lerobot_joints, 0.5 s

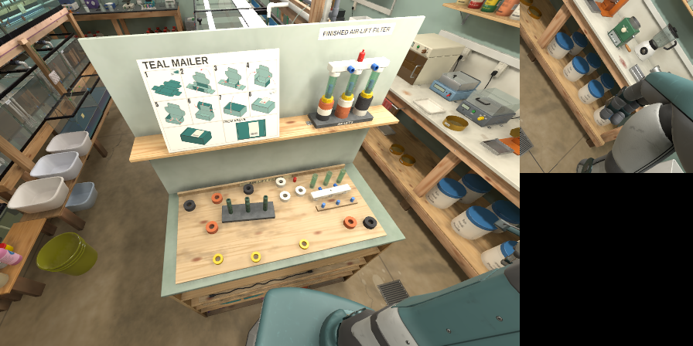R joints 56 13 119 8 -9, 357 -426 1248, -5 -9 -99, 66 -75 3, 57, tips 16 14 125, 21 83 126, 4 88 125. Torso joints 860. Base. Head 14 49. Camera 15 191 1808, 63 15 -76, 23 -97 0
{"j1.pos": 56.2, "j2.pos": 13.1, "j3.pos": 119.5, "j4.pos": 8.2, "j5.pos": -9.0, "grip.pos": 59, "thumb_x.pos": 15.6, "thumb_y.pos": 14.3, "thumb_z.pos": 124.8, "index_x.pos": 21.0, "index_y.pos": 83.4, "index_z.pos": 125.9, "middle_x.pos": 4.2, "middle_y.pos": 88.2, "middle_z.pos": 125.4, "t1.pos": 859.5, "forward.pos": 0.0, "left.pos": 0.0, "turn_left.pos": 0.0, "pan.pos": 13.5, "tilt.pos": 49.5}

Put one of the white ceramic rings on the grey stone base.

{"j1.pos": 43.0, "j2.pos": 11.7, "j3.pos": 132.8, "j4.pos": -4.7, "j5.pos": -14.9, "grip.pos": 70, "thumb_x.pos": 15.4, "thumb_y.pos": 5.7, "thumb_z.pos": 124.8, "index_x.pos": 21.0, "index_y.pos": 88.0, "index_z.pos": 126.0, "middle_x.pos": 4.2, "middle_y.pos": 88.1, "middle_z.pos": 125.3, "t1.pos": 859.5, "forward.pos": -0.2, "left.pos": 0.0, "turn_left.pos": 0.0, "pan.pos": 13.5, "tilt.pos": 49.5}
